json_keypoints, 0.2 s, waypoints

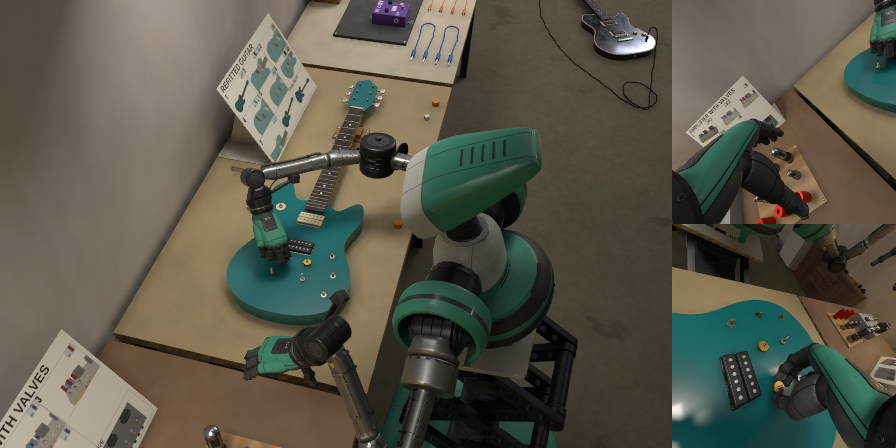R 549 6 59, 1 -1 -100, -70 71 -2, 14, tips 15 32 124, 24 61 125, 6 60 124, -10 40 65, -21 39 58. L 336 415 259, 0 0 -100, -100 0 0, 96, tips 15 12 123, 21 -106 124, 4 -106 125, -13 -107 122, -28 -104 102. Base. Camera -24 992 1400, 26 -62 -74, -93 -36 -3
{"right": {"points": [547.7, 7.4, 178.6, 561.3, -5.7, 58.9, 537.5, 18.2, 58.3], "thumb": [14.7, 31.6, 124.0], "index": [23.8, 61.0, 125.2], "middle": [6.5, 59.8, 124.3], "ring": [-9.8, 40.2, 64.5], "little": [-21.1, 39.3, 58.3]}, "left": {"points": [336.4, 415.4, 378.5, 278.4, 415.4, 258.5, 394.4, 415.4, 258.5], "thumb": [15.0, 12.0, 123.1], "index": [21.1, -105.7, 124.2], "middle": [4.0, -106.2, 125.3], "ring": [-12.5, -106.9, 121.5], "little": [-28.2, -104.4, 102.2]}, "base": [0.0, 0.0, 0.000]}

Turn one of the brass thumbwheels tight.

{"right": {"points": [547.8, 6.5, 174.3, 552.7, -4.5, 54.5, 545.1, 14.0, 54.1], "thumb": [15.5, 40.9, 121.5], "index": [23.5, 56.2, 123.8], "middle": [6.5, 58.2, 123.4], "ring": [-9.8, 40.2, 61.5], "little": [-20.1, 39.3, 55.3]}, "left": {"points": [336.8, 415.4, 378.5, 278.8, 415.4, 258.5, 394.8, 415.4, 258.5]}, "base": [0.0, 0.1, 0.000]}
